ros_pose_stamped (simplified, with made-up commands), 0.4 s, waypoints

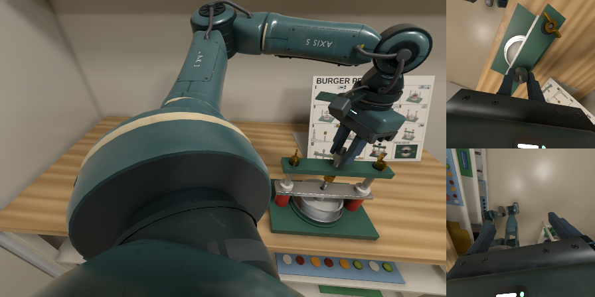R 307 -281 263, 0 0 -100, 0 -100 0, 110. L 400 300 210, 0 0 -100, 9 100 0, 27. Base. Head 72 39. Camera 56 81 483, 23 74 -64, 95 -30 0
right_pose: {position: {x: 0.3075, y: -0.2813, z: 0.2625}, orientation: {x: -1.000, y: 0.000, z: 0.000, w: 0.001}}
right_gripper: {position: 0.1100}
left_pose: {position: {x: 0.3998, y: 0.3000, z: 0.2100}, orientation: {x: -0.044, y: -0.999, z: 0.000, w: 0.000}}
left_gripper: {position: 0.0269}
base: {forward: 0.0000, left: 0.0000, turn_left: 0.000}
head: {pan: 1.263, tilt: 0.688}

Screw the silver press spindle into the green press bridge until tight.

right_pose: {position: {x: 0.3070, y: -0.2813, z: 0.2630}, orientation: {x: -1.000, y: 0.000, z: 0.000, w: 0.000}}
left_pose: {position: {x: 0.3989, y: 0.3004, z: 0.2110}, orientation: {x: -0.052, y: -0.999, z: -0.001, w: 0.005}}
left_gripper: {position: 0.0379}
